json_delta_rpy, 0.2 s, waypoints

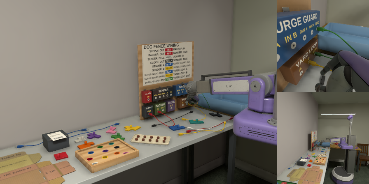R 689 -348 88, 54 -9 -84, -22 -98 -3, 6, tips 13 31 121, 15 70 123, 7 34 79, -8 30 73, -18 31 64. Base. Camera -271 1321 626, 64 -73 -22, -75 -66 -3

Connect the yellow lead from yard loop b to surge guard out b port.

{"arm": {"position": {"x": -19.2, "y": 53.2, "z": -1.1}, "rotation": {"roll": 0.5, "pitch": 2.5, "yaw": 7.5}, "grip": 0.07, "thumb": {"thumb_x": 0.5, "thumb_y": -1.3, "thumb_z": 0.4}, "index": {"index_x": 0.0, "index_y": -3.0, "index_z": 0.0}, "middle": {"middle_x": -1.0, "middle_y": 1.0, "middle_z": 6.0}, "ring": {"ring_x": 0.2, "ring_y": 1.1, "ring_z": 3.2}, "little": {"little_x": 0.0, "little_y": 1.0, "little_z": 2.0}}, "base": {"forward": 0.1, "left": 0.0, "turn_left": 0.0}}
